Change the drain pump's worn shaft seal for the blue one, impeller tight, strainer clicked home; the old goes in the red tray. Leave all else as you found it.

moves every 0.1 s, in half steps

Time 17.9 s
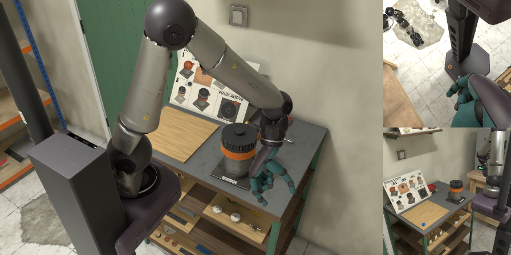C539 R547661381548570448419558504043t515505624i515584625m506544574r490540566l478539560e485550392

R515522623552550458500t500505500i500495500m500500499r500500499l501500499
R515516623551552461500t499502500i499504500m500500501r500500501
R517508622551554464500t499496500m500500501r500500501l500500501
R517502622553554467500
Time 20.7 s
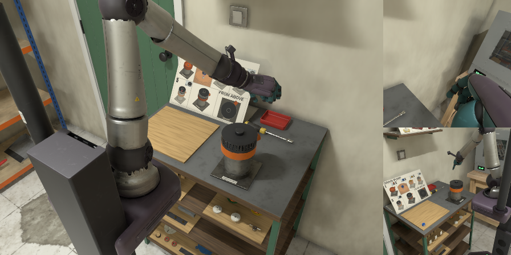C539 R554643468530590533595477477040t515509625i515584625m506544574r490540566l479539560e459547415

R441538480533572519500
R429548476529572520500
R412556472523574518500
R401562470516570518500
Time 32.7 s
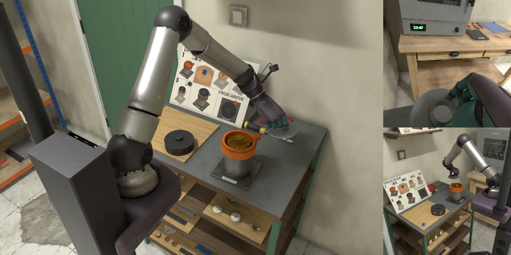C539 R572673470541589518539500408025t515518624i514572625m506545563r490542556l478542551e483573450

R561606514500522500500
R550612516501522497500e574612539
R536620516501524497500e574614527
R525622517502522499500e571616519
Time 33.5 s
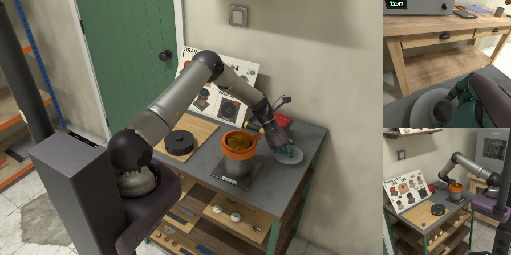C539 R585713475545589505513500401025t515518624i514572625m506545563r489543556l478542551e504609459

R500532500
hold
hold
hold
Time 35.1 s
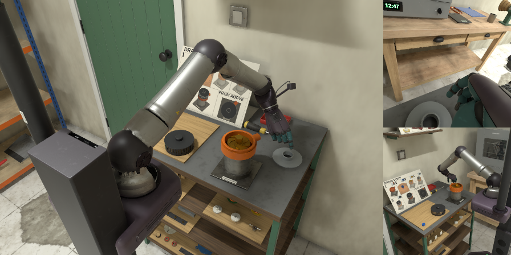C539 R581694474535594504511500401040t515509624i515585626m506544572r490542563l478540557e505594452

R422392478497502525500m500500502r500500502e464406461
R407408471497502525500e459410457
R396422468497502525500r500499501l501500501
R385440466498502523500
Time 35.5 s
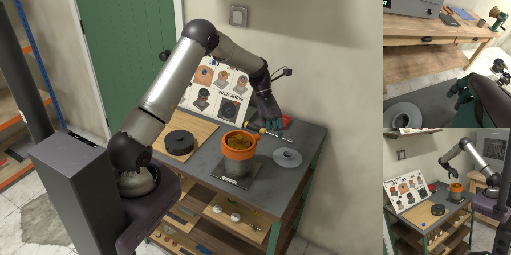C539 R566677470521598503510500401040t515509624i515585626m506544574r490541565l478539559e498577444

R377456466498502523500r500499501
R374474463496502524500
R374488463497502525500
R391506469498502523500
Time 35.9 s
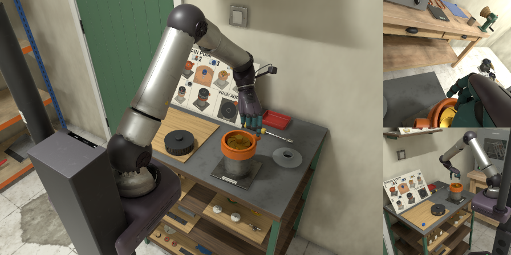C539 R544671464508600501510500400040t515509624i515585626m506544574r490540565l479540559e490566437

R416516475497502518500
R448518485
hold
R492504495
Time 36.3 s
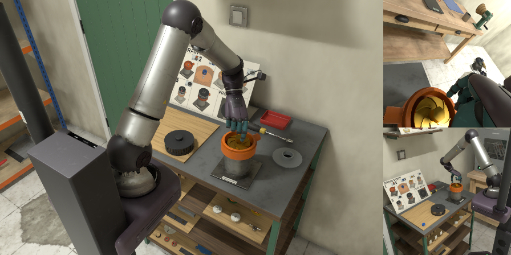C539 R533674461501600500509500400040t515509624i515585626m506544574r490540566l479540559e488564435

R498500497501500502500
hold
hold
R501500497500498500500t500504500i501496500
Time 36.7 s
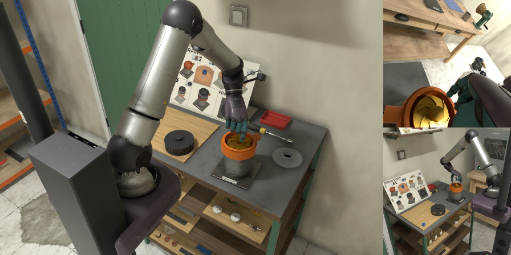C539 R533674461500600500509500400040t515509624i515585626m506544574r490540566l479540559e488564435

R501502497500494500500
R499502498500492500500t500504500i500496500
R498502497500490500500t500504500i500496500
R498502497500490500500t501513498i501487498m500500497r500500498l500500498
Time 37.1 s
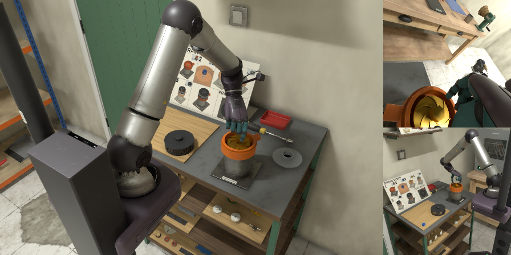C539 R533674461500600500513500401032t515514624i515580626m506544574r490540566l479540559e488564435

R499504498500492500500t500503500i500496500m500500499r500500501l500499500
R499518498t499497500i499504500m500500501e498508513
R499536498t499493501
R501544497
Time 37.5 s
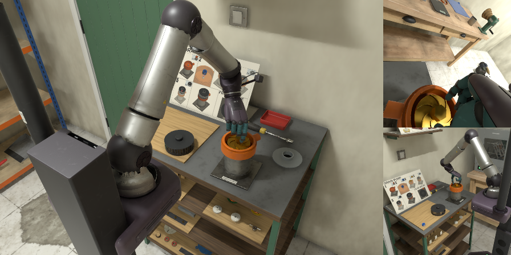C539 R533677461500600500516500401030t515516624i515578625m506544574r490540566l478539559e488565436

R501540497500496500500i500501500
R501526497500482500500
R498512497502464499500
R498502497502446499500
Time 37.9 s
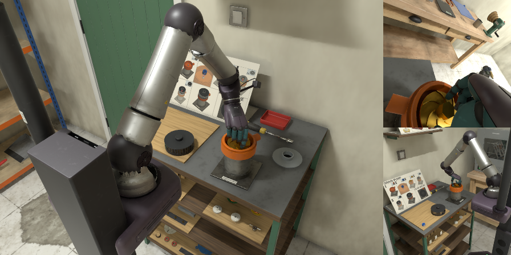C539 R533682461500600500522500402032t515514625i515579625m506544574r490540566l478539559e489566438

R498500497500434500500
R499500498500428500500
R499502498500426500500
R496502498500424500500t494502499
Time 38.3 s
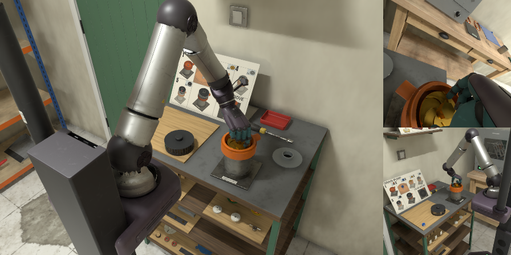C539 R533682461500600500560500420034t521513625i514581625m506544574r490540566l478539559e485562434

R496504498500424500500t494504499i502496500r500500499
R498502497500432500500t497509499i501492499m500500498r500500498l501501499
R498502497500444500500t500508500m500500497r500500497l501501498e479482482
R500502496500464500500m500500497r500500497l501500497
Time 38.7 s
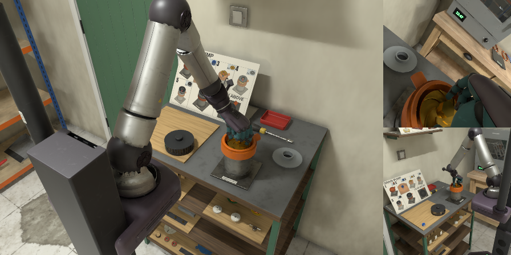C539 R533682461500600500587500450031t516515624i515579625m506544573r490540565l479539558e482558430

Ri501495500m500500497r500500497l500500497
Rm500500497r500500497
R501502497t500504499i500497500m500500497r500500497l500501498
Rt500503499i500498500m500500497r500501498
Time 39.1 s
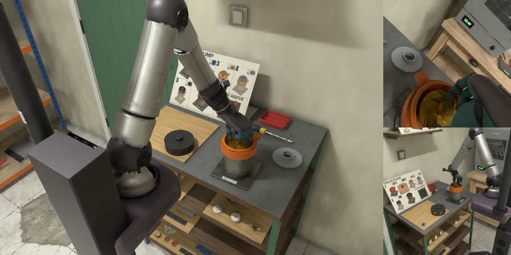C539 R533682461500600500590500457031t516515624i515578625m506544569r490540561l479539555e480557429

Rt500502500i500499500m500500499
R501502497500508500500t500501500i500499500r500501500
R501500497500522500500t500501500i500499500m500500501r500499501l500500501
R501496497500528500500t500498500i500502500m500500501
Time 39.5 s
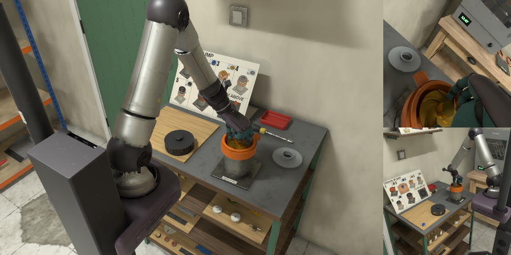C539 R533682461500600500588500453032t516515624i515579625m506544568r490541560l478540554e481557430

R500486496
R498476497500504500500
R498468497500488500500m500500503r500500502l500500501
R499468498500480500500t499499500m500500504r500500503l501499503
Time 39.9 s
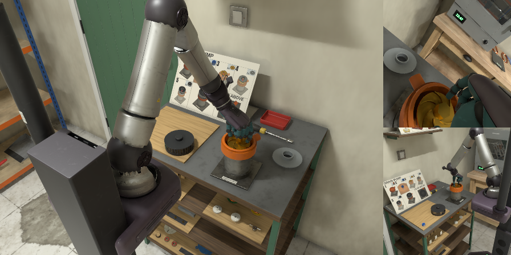C539 R533679461500600500586500449034t516513624i515581625m506544570r490540562l478540556e480556428

R501472497500480500500m500500504r500501503
R501478497500484500500t499500500m500500503r500500502l501499502
Rr500500502l500500502
hold
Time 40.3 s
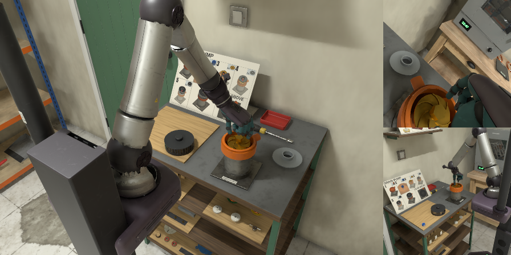C539 R533675461500600500590500457035t515513624i515581625m506544574r490540565l479539559e478554424

hold
hold
Rt497485500i506500500
Rt497483500
Rt496478498
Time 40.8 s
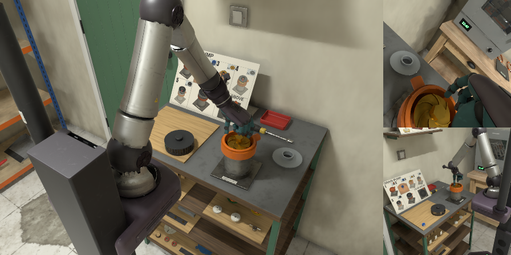C539 R533675461500600500590500457049t512498624i520581625m506544574r490540566l479539559e478554424

Rt497479495
Rt498480493
Rt498485493
hold
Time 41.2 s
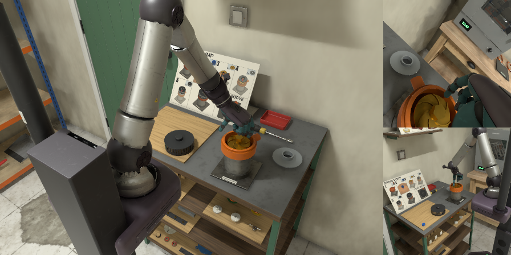C539 R533675461500600500590500457071t509476617i520581625m506544574r490540566l479539559e478554424

Rt499495497
hold
hold
R495514492
R490528485
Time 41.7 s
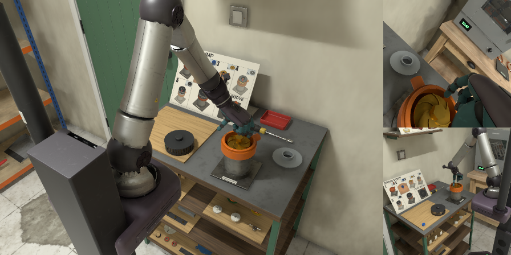C539 R533676461500600500590500457075t509472615i520581625m506544574r490540566l479539559e478554424

R489540483
R495540492
R503528505500502500500
R509514522500504500500
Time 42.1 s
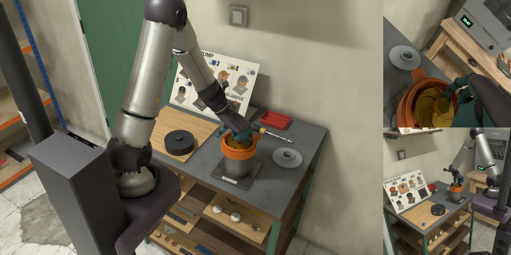C539 R532682459500600500590500457075t509473615i520581625m506544574r490540566l479539559e480556428

R509502544500508500500
R496502561500510500500i501500501
R467500568500510500500i502500502
R436500556500512500500i503498502
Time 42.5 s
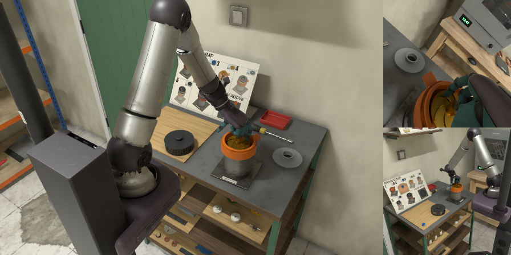C539 R532682468500600499588499452075t509473615i521583626m506544574r490540566l479539559e482559433

R416502520501514502500i503496501
R414502476501514502500i500491499
R444502433501516502500i497492499
R482502410501516502500i494496498e485478472
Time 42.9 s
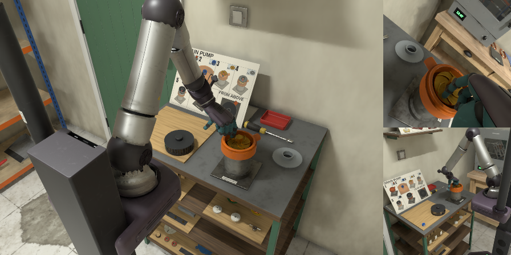C539 R519682468501600500584499446072t509473615i523576626m506544574r490540566l479539559e477558433

R535502420501516502500i495501498e504488476
R572500446499516503500i494509498
R590500493499516503500i497514500
R586500536500516500500i501516501
